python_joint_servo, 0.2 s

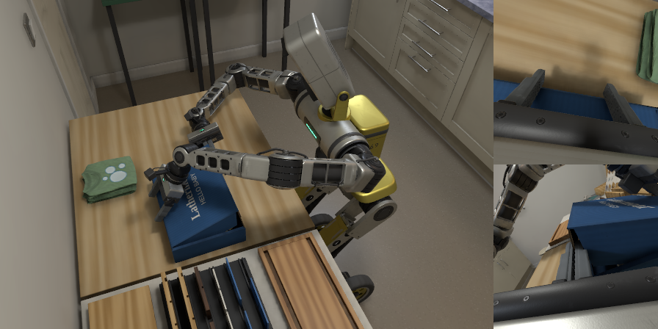R joints 68 59 -74 105 -10 45 -78, 426 -70 100, 0 100 1, 97 1 -24, 2. L joints 118 7 -124 66 -82 56 59, 642 46 68, 56 0 -83, 0 -100 0, 90. Torso joints 231. Base. Camera 628 894 1052, -22 -66 -71, -94 33 -2
right.servo_j([1.182, 1.029, -1.299, 1.839, -0.179, 0.790, -1.356])
right.gripper.move(0.002)
left.servo_j([2.053, 0.121, -2.160, 1.158, -1.423, 0.969, 1.027])
left.gripper.move(0.090)
torso.move(0.231)
base.move(0.000, 0.000, 0.000)

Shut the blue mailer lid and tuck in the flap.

right.servo_j([1.176, 1.030, -1.292, 1.843, -0.208, 0.780, -1.399])
right.gripper.move(0.000)
left.servo_j([2.053, 0.122, -2.160, 1.159, -1.422, 0.969, 1.026])
